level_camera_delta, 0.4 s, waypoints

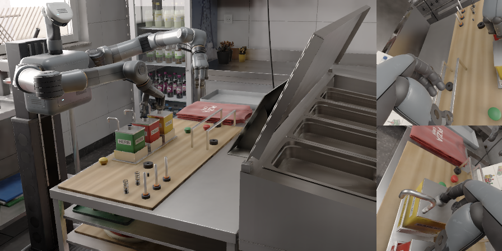R -162 502 1728, -7 100 -6, 72 9 69, 60, tips 17 -5 124, 28 97 125, 6 44 75, -13 40 67. L 36 407 1869, -1 100 0, -16 0 99, 36, tips 17 -21 124, 26 -73 124, 6 -73 124, -13 -40 67. Base. Camera 649, -1 31 95, 100 2 0

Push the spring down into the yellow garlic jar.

R502489501499500502499t500500500i500500500m500500500r500500500 L501501499501500501501t500500500i500499501m500500500r500500500
